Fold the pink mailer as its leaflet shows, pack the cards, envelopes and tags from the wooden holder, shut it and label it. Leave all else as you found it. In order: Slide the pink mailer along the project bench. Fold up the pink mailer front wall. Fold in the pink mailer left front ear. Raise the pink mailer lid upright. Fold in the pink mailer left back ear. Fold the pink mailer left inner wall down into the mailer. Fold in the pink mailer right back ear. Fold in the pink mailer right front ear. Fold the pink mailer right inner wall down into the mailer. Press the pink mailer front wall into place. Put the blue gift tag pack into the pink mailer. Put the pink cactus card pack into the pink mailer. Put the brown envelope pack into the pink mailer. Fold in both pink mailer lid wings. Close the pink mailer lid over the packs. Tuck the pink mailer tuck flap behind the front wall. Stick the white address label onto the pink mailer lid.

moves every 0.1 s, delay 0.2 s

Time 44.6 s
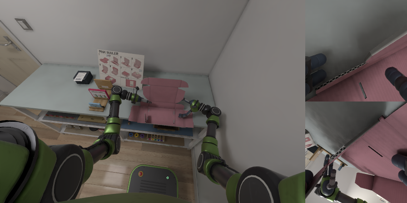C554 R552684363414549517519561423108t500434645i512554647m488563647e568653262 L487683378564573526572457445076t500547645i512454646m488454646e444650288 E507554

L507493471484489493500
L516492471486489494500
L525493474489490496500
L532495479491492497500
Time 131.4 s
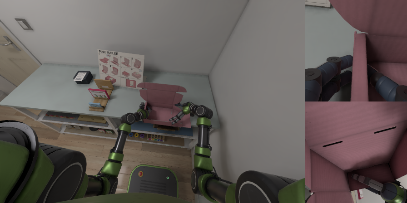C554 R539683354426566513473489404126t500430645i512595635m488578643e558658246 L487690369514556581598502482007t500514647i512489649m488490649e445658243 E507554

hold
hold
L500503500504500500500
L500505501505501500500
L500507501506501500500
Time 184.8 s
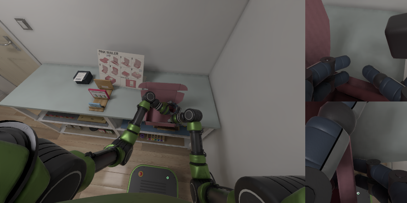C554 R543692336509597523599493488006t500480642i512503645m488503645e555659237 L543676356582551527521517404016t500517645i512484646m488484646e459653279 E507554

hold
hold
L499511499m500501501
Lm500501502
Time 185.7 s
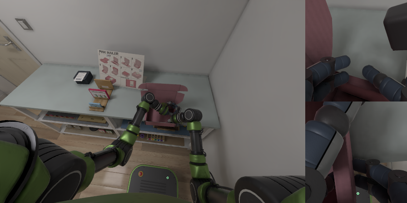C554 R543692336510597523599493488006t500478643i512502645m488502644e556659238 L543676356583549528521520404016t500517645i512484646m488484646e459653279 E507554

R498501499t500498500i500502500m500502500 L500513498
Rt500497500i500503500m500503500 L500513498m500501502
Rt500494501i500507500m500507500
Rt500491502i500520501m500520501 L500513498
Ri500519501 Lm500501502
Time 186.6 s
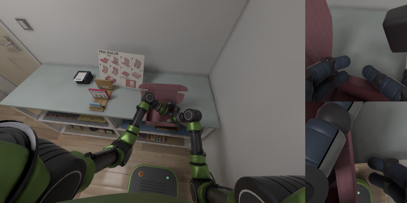C554 R543692336509597523599493488038t500468645i512523646m488523646e556659238 L543676356583548529521520404016t500517645i512484646m488483647e459653279 E507554

Rt500504500 L499502499
Rt500503500 L498499499m500502501
Rt500503500 L495495500
Rt500502500 L490491499
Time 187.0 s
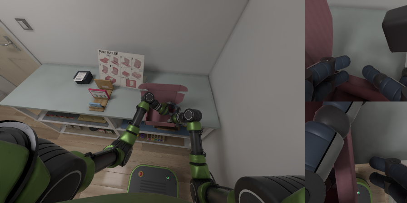C554 R543692336509597523599493488035t500473646i512525646m488524646e555659237 L542676356582549528521519404016t500517645i512484646m488484648e459653278 E507554

L482487499m500501499
L477487499m500500499
L481491499
Lm500499499
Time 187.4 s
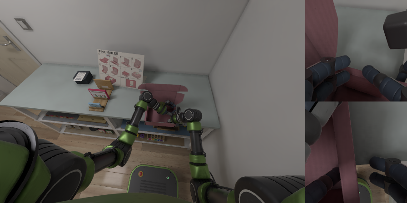C554 R543692335509597523599493488033t500475645i512525646m488524646e555659237 L538673355582550527521517404015t500517645i512484646m488485648e457653277 E507554

Lm500499499
Rt500499500
hold
L502500499
L510502498
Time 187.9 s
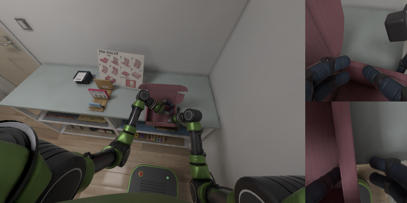C554 R543692335509597523599493488033t500475645i512525646m488524646e555659237 L535672355582550527521517404015t500517645i512484646m488485646e456654277 E507554

Rt500499500 L518505498
L523507498
L521508498
L515509497
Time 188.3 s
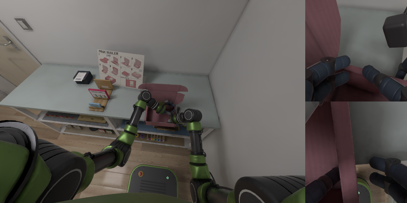C554 R543692335509597523599493488034t500474645i512525646m488524646e555659237 L538673355582550527521517404015t500517645i512484646m488484646e457654277 E507554

L508510497
L503511497
L500511497
L499514497
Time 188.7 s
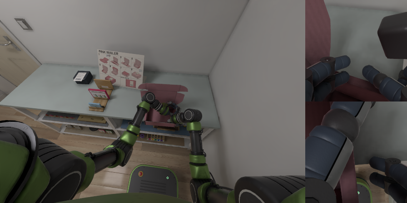C554 R543692335509597523599493488034t500474645i512525646m488524646e555659237 L543676354582550527521517404015t500517645i512484646m488484646e459653278 E507554

L498517497
L498518497m500501501
hold
Lm500502502
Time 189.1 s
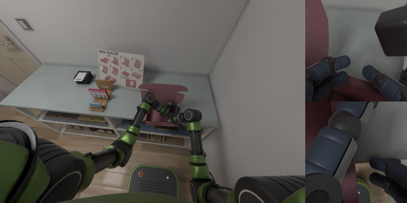C554 R543692336509597523599493488034t500474645i512525646m488524646e556659238 L544677355583548528521519404016t500517645i512484646m488483646e459653278 E507554

Lm500503502
hold
L500516499m500504502
L499513499
L499508499m500504502
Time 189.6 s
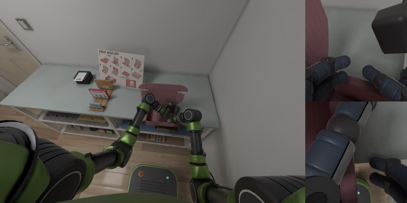C554 R543692336509597523599493488034t500474645i512525646m488524646e556659238 L544677355583548529521521405017t500517645i512484646m488482646e459654278 E507554

L498504499m500504501
L498500499
L493496499m500504500
L486492499497499500500
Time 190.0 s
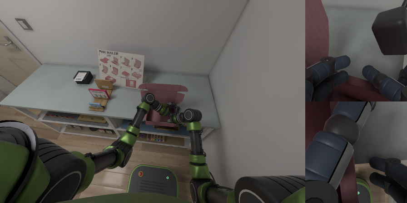C554 R543692336509597523599493488034t500474645i512525646m488524646e555659238 L543676355583549528521520404016t500517645i512484646m488483648e459654278 E507554

L475490497497498500500m500504499
L465490496496497500500m500500499
L456492495495496500500m500498499
L452493495494495499500
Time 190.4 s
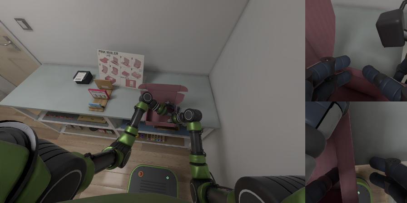C554 R543692335509597523599493488034t500474645i512525646m488524646e555659237 L538674354582550528522516404014t500517645i512484646m488487648e457654276 E507554

L450494494494495499500
L453494494494495499500
L467496495m500499500
L483498497498498500500
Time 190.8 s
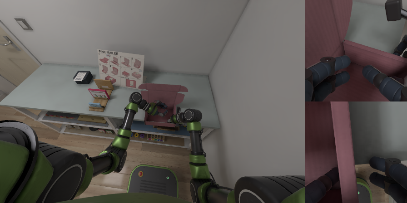C554 R543692335509597523599493488034t500474645i512525646m488524646e555659237 L521672352581552529528510404015t500517645i512484646m488485647e452656271 E507554

L496499499499499500500
hold
hold
L483499497499493498500t500504500i500496500m500496500
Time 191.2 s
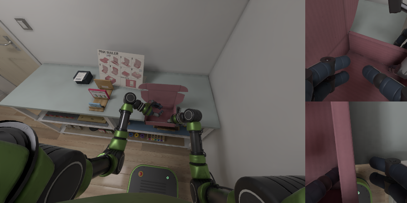C554 R543692335509597523599493488034t500474645i512525646m488524646e555659237 L515671352580552529530507405016t500517645i512484646m488484647e450656269 E507554

L466499495497486496500t500511500i500490500m500489500
L452499493496480495500i500490500m500490500
L449498492496478495500
Rt500500501 L447498493496478495500
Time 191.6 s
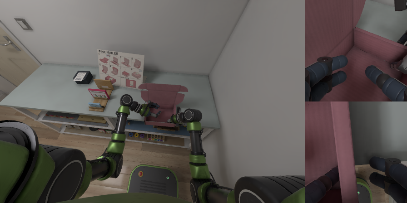C554 R543692335509597523599493488034t500474645i512525646m488524646e555659237 L508671351578551536540504408028t500523645i512478647m488478647e448657265 E507554

L446499493496478495500
L444500493496478494500
L446500492496479495500
L461500494498485496500
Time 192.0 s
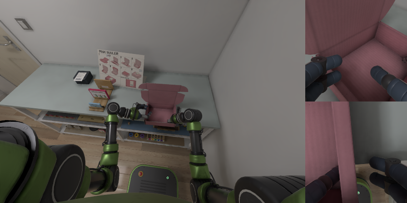C554 R543692336509597523599493488034t500474646i512525646m488524646e555659237 L490670350569549553562496422037t500528645i512474647m488474647e446659251 E507554

hold
L495500499
Rt500500499
hold
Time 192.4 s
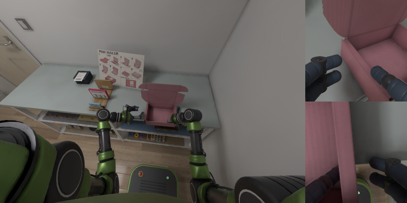C554 R543692336509597523599493488034t500474646i512525646m488524646e556659237 L477670349562548562574491433037t500528645i512473647m488474647e448658243 E507554

hold
hold
R501488498501500500500t500490500i500509500m500510500 L491495496
R502476497502500500500t500478500i500517501m500518501 L481492495501499500500
R503463495505500502500t500474500i500524501m500525501 L474491497502497500500
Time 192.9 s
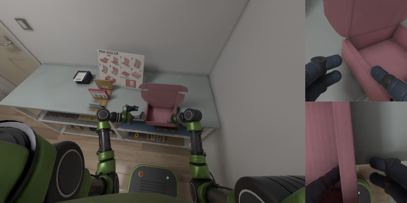C554 R543692336509597523599493488033t500474645i512525646m488524646e555659237 L477670349562548562574491433037t500528645i512473647m488474647e447658243 E507554

R501458492509500503500t500476500i500525500m500525500 L474493502504494499500
R494461486512500504500 L475495507506492499500
R484469481515500503500 L475497509507491498500
R470485476515501502500 L475498511507491498500
